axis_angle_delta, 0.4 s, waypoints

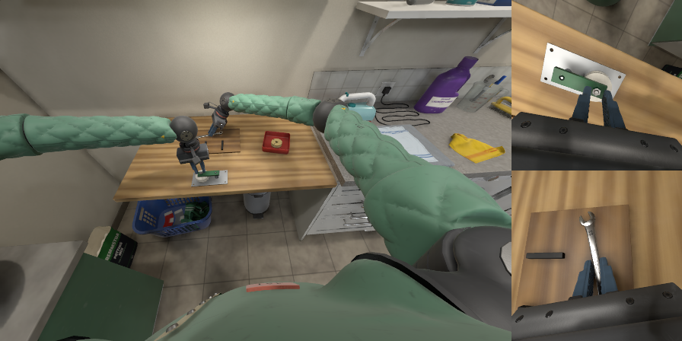R 957 49 24, -3 59 -81, 100 5 0, 12. L 655 106 66, -3 -1 -100, -2 100 -1, 20. Base. Camera 142 -16 628, 62 -15 -77, -23 -97 0

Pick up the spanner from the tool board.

right position: -0.1 0.0 3.4; gripper: 0.0
left position: 0.0 0.0 0.0; rotation: 0.01 0.00 1.00 22.6; gripper: 6.0
base: 0.0 0.0 0.0
